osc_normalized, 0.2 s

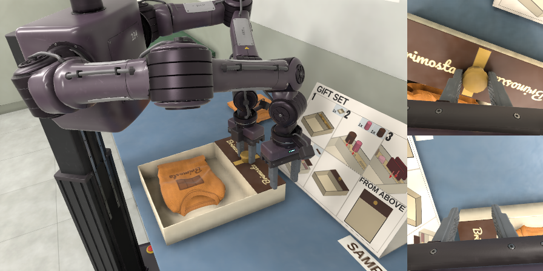R 519 -46 142, 0 0 -100, -80 -60 0, 50. L 397 119 85, 0 0 -100, 79 -62 0, 38. Base. Camera 537 -709 706, -26 80 -54, 96 25 -9

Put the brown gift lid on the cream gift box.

[0.000, 0.000, 0.000, 0.000, 0.000, 0.000, 0.10, -0.003, 0.003, 0.000, 0.000, 0.000, 0.000, -0.12, 0.000, 0.000, 0.000]
